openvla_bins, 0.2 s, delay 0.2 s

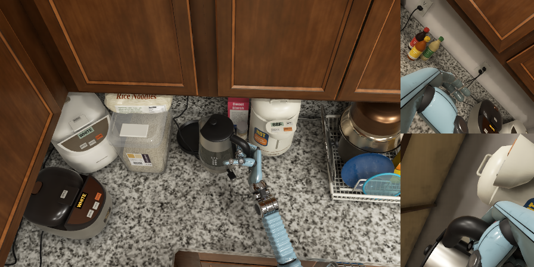R 117 39 1350, -93 -37 -2, 35 -87 34, 30, tips 12 16 124, 20 64 69, 7 62 69, -9 58 62, -21 57 57. L -142 467 814, -3 -76 65, 91 -29 -29, 108, tips 16 -23 126, 25 -155 127, 7 -155 127, -11 -156 122, -28 -156 103. Camera 1377, -6 -56 -83

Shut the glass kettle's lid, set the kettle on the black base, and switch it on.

118 112 141 128 131 133 76 128 128 128 128 128 128 128 128 128 128 128 128 128 128 128 128 128 128 128 128 128 255 128 128 128 128 128 128 128 128 128 128 128 128 128 128 128
